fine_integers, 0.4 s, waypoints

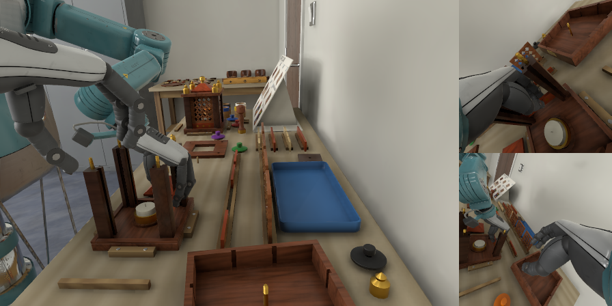R 423 -206 1058, 2 36 -93, 74 62 26, 47, tips 15 16 124, 24 78 126, 6 78 126. L 430 -2 887, 0 0 -100, -100 -2 0, 1, tips 15 -37 124, 24 -53 126, 7 -54 125. Base. Camera 590 -494 1153, -9 94 -34, 100 8 -5
42252,-20591,105848,-12060,-27143,-5186,4678,1491,1619,12413,2402,7797,12557,630,7796,12561,42994,-236,88661,-22379,22020,5,118,1530,-3733,12415,2371,-5343,12567,700,-5359,12523,0,0,0

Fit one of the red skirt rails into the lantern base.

42249,-20592,105859,-12059,-27144,-5187,4734,1502,1594,12413,2399,7850,12552,625,7847,12555,42981,-214,85933,-22389,22022,-45,0,1706,-5035,11944,2176,-4696,12258,614,-4705,12214,-9,16,-1
